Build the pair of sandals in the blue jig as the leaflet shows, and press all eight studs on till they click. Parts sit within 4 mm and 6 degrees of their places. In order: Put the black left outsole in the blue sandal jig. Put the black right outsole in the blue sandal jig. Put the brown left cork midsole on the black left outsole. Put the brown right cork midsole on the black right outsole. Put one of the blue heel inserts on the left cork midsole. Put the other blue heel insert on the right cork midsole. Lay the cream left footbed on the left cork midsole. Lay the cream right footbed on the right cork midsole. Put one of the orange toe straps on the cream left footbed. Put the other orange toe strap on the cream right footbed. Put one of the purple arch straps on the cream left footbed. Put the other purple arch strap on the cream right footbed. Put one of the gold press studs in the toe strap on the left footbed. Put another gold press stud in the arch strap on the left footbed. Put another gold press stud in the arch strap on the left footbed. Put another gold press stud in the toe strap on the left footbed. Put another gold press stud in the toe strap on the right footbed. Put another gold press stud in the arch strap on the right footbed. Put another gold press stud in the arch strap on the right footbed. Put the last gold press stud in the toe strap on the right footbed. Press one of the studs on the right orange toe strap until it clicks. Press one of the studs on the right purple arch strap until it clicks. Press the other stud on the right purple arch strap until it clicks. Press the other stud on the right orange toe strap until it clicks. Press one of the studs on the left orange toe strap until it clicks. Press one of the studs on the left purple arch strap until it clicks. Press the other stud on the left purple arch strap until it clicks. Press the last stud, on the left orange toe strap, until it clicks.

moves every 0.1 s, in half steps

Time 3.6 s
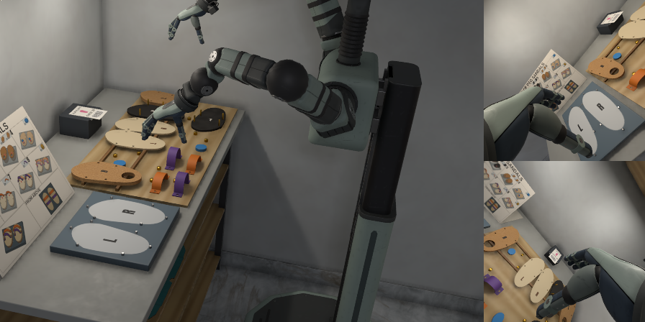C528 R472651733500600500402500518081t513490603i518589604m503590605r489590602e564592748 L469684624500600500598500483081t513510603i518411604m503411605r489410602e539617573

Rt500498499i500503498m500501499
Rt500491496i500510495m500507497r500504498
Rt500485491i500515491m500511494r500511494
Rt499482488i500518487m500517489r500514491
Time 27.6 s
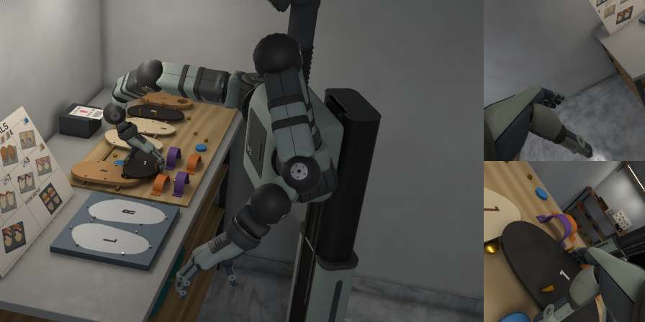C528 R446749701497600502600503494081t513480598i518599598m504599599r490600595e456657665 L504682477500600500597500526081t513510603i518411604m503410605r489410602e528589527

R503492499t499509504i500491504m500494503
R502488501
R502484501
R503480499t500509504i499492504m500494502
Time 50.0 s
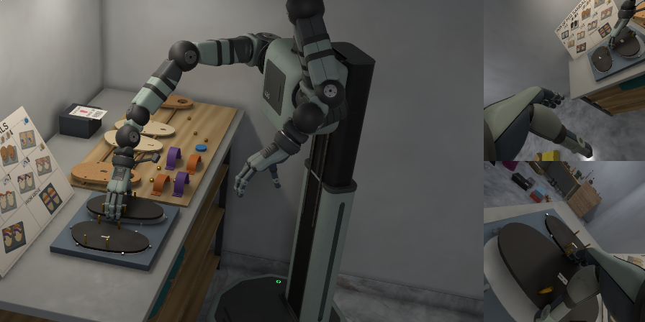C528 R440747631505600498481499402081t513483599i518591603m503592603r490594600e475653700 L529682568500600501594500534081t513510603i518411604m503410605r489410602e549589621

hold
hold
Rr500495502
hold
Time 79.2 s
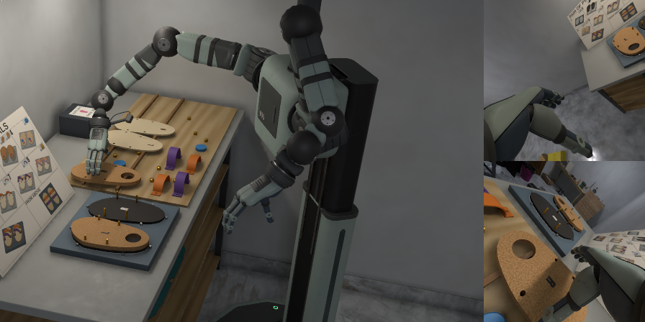C528 R416743683508600498492498400081t513471591i518608592m503608592r490609589e461648716 L523682531500600500594500533081t513510603i518411604m503410605r489410602e544589583

R506500502500502500500m500500501
R511502504500504500500
R512504507501504498500
R512506507503504499500
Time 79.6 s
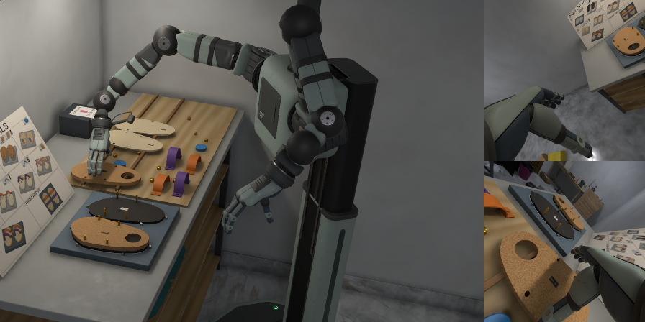C528 R418744684508600498490499401081t513471591i518608592m503608593r490609590e461648716 L523682531500600500594500533081t513510603i518411604m503410605r489410602e544589583

R509516504
R504524500
R502530501
R502526501
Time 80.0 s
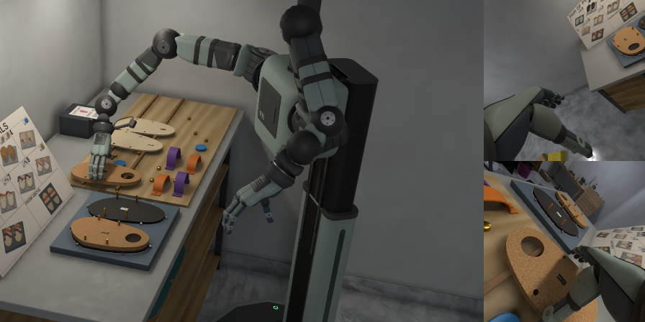C528 R418749685508600499489500401081t513471591i518608592m503608593r490609590e461651716 L523682531500600500594500533081t513510603i518411604m503410605r489410602e544589583

R502514501
hold
R503498499
hold
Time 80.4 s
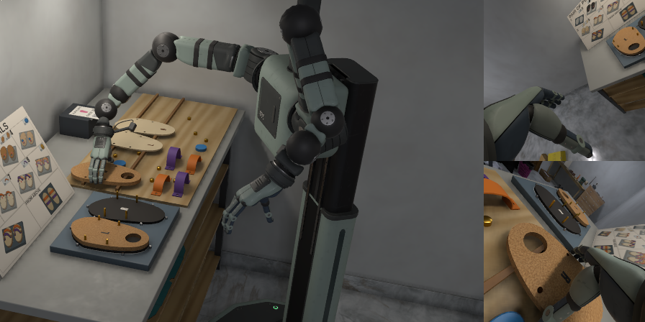C528 R418751685508600499489500401081t513471591i518608592m503608593r490609590e461653716 L523682531500600500594500533081t513510603i518411604m503410605r489410602e544589583

hold
hold
hold
R503498499
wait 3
Rt500503502i500497502m500496503r500495503
Rt500505504i500496504m500494504r500494504
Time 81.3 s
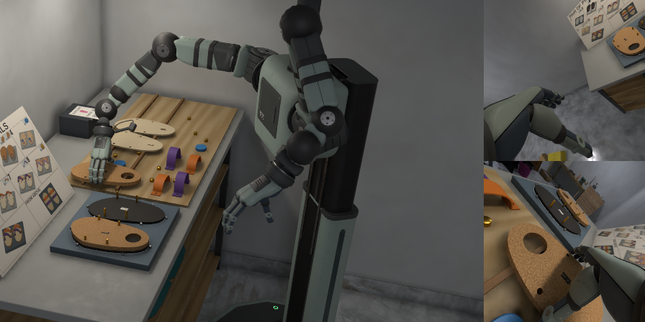C528 R418751685508600499489500401081t513471592i518607592m503608594r490608591e461653716 L523682531500600500594500533081t513510603i518411604m503410605r489410602e544589583

Rm500494504r500494504
Ri500496504m500495504r500495504
Ri500493504m500495503r500495503
Rt500497497i500492504m500499500r500501500
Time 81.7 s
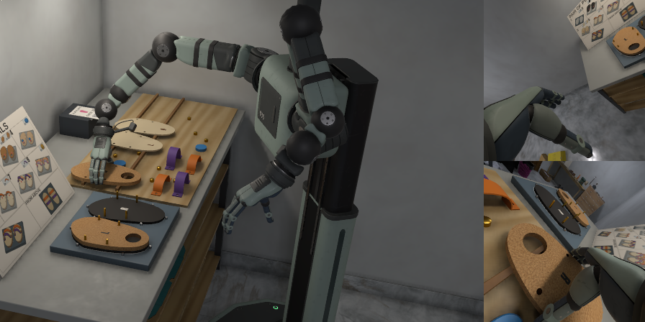C528 R418751684508600499489500401081t513475595i518602597m503601599r490602595e461653716 L523682531500600500594500533081t513510603i518411604m503410605r489410602e544589583

Rt500498498i500496502m500499500r500499500
Rt500506503i500497501m500498500r500499500
Rt500512507i500493503m500496502r500497501
Rt500516508i500490504m500494502
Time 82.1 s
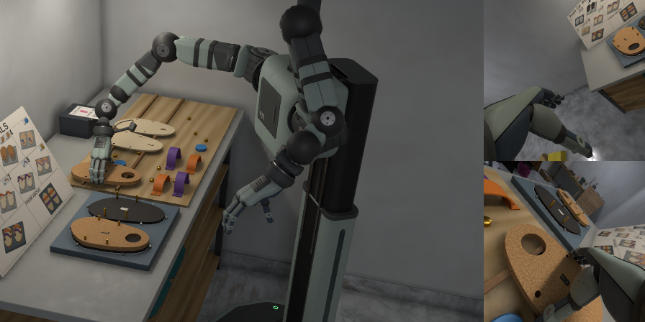C528 R418751685508600499489500401081t513475595i518599598m503599599r490600596e461653716 L523682531500600500594500533081t513510603i518411604m503410605r489410602e544589583

Rt499511506i500491504m500496502
Rt499511505i499490504m500495502
Rt499511505i499489504m500494502
R503498499t499514505i499487505m500493502r500498501
R503494499t499513505i500486505m500492502
R501492498
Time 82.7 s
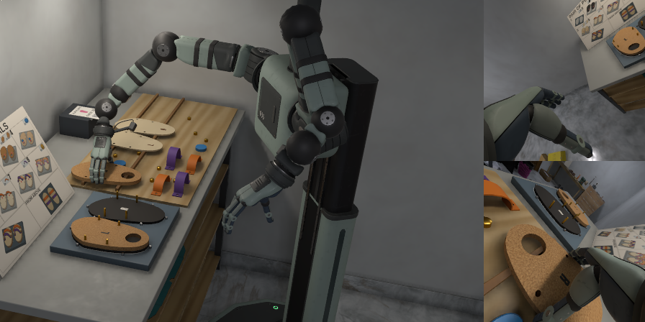C528 R419750685508600499489500401081t514479597i518598598m503599600r490600596e461652716 L523682531500600500594500533081t513510603i518411604m503410605r489410602e543589583

R502488501
R504484501
R504472500t498511504r500497502
R503454499
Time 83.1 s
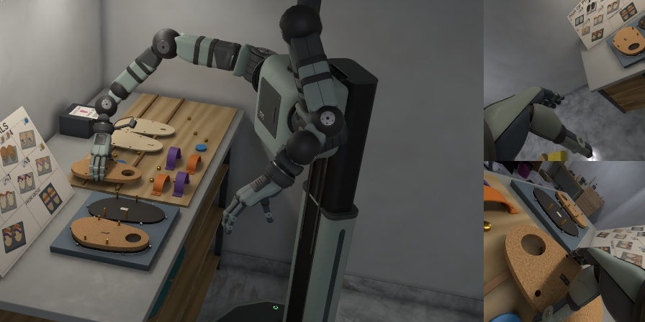C528 R419747685508600499489500401081t514479597i518598599m503599600r490600596e461649716 L523682531500600500594500533081t513510603i518411604m503410605r489410602e544589583

R504430495
R507406492t498509504i499485506r500495502
R514390480
R524388467
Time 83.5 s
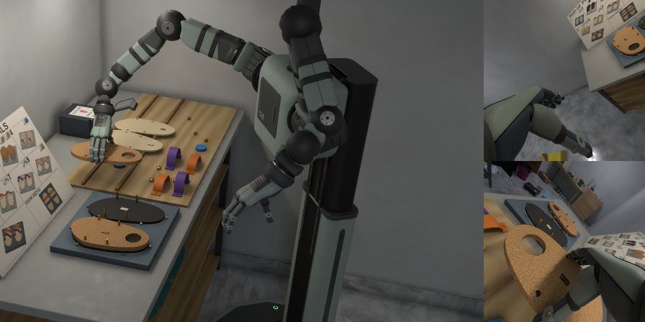C528 R419731683508600499489499401081t514479597i518598599m503598600r489599596e464633715 L523682531500600500594500533081t513510603i518411604m503410605r489410602e544589583

R533398449
R543418429
R550446412t497509503i500485505m501493502r501496502
R557476400499498497500
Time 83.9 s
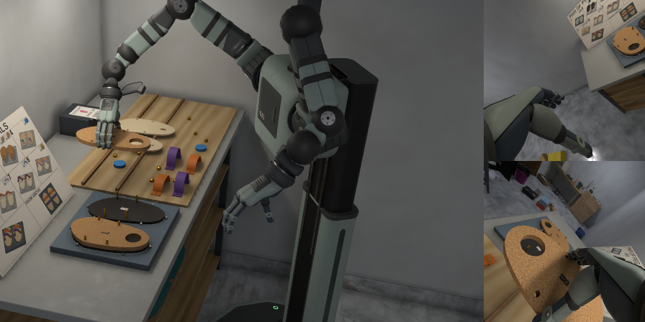C528 R428711668508600499489499401081t514478597i518598599m503598600r489599597e472616707 L523682531500600500594500533081t513510603i518411604m503410605r489410602e543589583

R558504398
R557526400
R554546408
R551560415500498500500t497508503i499484505m500492502r500494502
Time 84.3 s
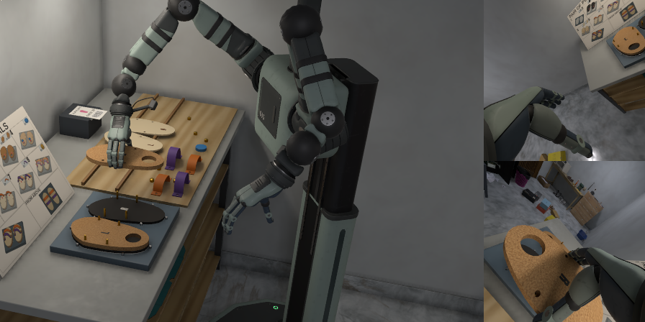C528 R438714649509600498490499401081t513479597i518598599m503598600r490599597e473614694 L523682530500600500594500533081t513510603i518411604m503410605r489410602e543589583

R539566434
R525562458
R514544480
R507520494
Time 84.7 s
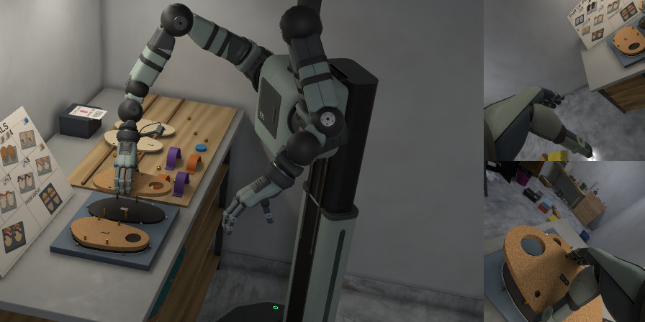C528 R446729635509600499490500400081t513479597i518598599m503598600r490599597e470622685 L523682530500600500594499533081t513510603i518411604m503410605r489410602e543589583

hold
hold
hold
hold
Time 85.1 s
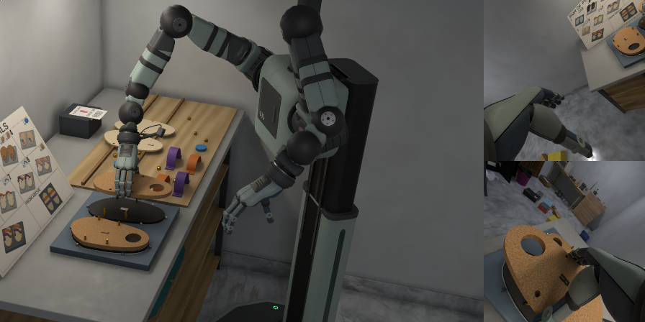C528 R446729635509600499490499400081t513479597i518598599m503598600r490599597e469623685 L523682530500600500594500533081t513510603i518411604m503410605r489410602e544589583

hold
R500498504i500483505m501492502
hold
hold
hold
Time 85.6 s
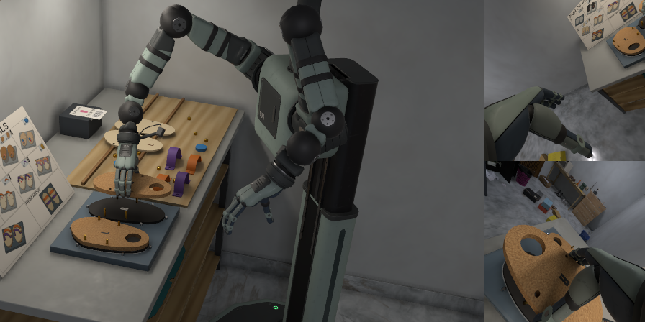C528 R446729636509600498490499400081t514479597i518597599m504598600r490599597e469623685 L523682530500600500594500533081t513510603i518411604m503410605r489410602e544589583

R490526498
R481552494
R483554495500502500500
R489538496
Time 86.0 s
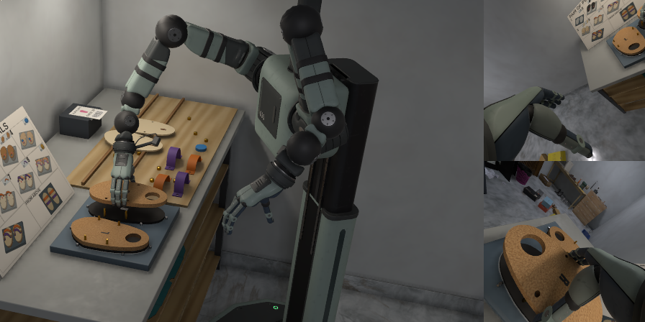C528 R443738635510600499490500401081t514479597i518597599m504598600r490599597e466631684 L523682530500600500594500533081t513510603i518411604m503410605r489410602e544589583

R496524499
R502516501
R501514503
R501516503r501494503
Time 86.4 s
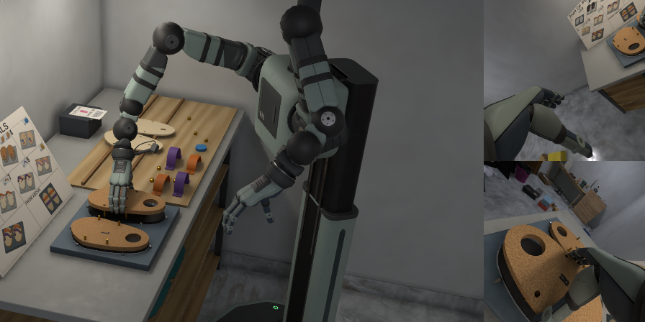C528 R442742634509600498490499401081t514479597i518597599m504598600r490599597e465635683 L523682531500600500594500533081t513510603i518411604m503410605r489410602e544589583

R501518503
R500520500
R502518501i499482506r500492503
R504516501
